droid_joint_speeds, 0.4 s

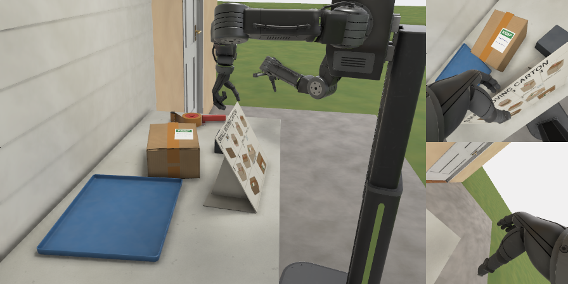R joints 14 9 25 87 -54 -77 52, 430 -556 255, -18 -41 -89, 17 -91 38, 81, tips 13 -10 103, 18 89 104, 4 89 105, -11 90 102, -24 88 86. L joints 93 28 -112 101 86 -69 87, 450 62 329, -55 -13 -83, -81 -18 56, 49, tips 13 -9 105, 20 -70 106, 5 -70 105, -8 -34 56, -18 -33 50. Torso joints 930. Base. Camera -2 1319 746, 35 -85 -40, -92 -39 1

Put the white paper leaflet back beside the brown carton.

[0.00, 0.00, 0.00, 0.00, 0.00, 0.00, 0.00, 0.00, 0.000, 0.000, 0.000, 0.000, 0.000, 0.000, 0.000, 0.000, 0.000, 0.000, 0.000, 0.000, 0.000, 0.000, 0.000, 0.11, 0.37, -0.20, 0.31, 0.81, -0.04, -0.37, 0.25, 0.000, 0.000, 0.000, 0.000, -0.003, 0.000, 0.000, 0.000, 0.000, 0.000, 0.000, 0.000, 0.000, 0.000, 0.000, -0.001, 0.000, 0.000, 0.000]
